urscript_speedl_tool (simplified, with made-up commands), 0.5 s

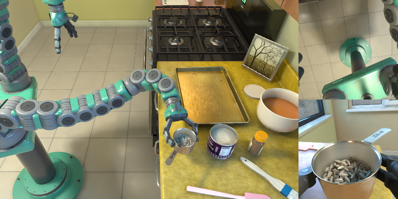R 125 692 516, 19 26 -95, -98 0 -19, 74, tips 0 -48 145, 12 44 146, -12 43 146. L -384 518 941, 0 100 0, -20 0 -98, 126, tips 0 75 145, 12 -74 147, -12 -74 147. Camera 785, 0 68 73, 100 0 0

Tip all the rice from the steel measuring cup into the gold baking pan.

right: speedl(in_tool([-0.008, -0.149, -0.174, 0.70, -0.01, -0.19]), a=5)
right: rq_move(134)
right: set_thumb([0.000, 0.000, 0.000])
right: set_index([0.000, 0.000, 0.000])
right: set_middle([0.000, 0.000, 0.000])
left: speedl(in_tool([0.000, 0.000, 0.000, 0.00, 0.00, 0.00]), a=5)
left: rq_move(0)
left: set_thumb([0.000, 0.000, 0.000])
left: set_index([0.000, 0.000, 0.000])
left: set_middle([0.000, 0.000, 0.000])
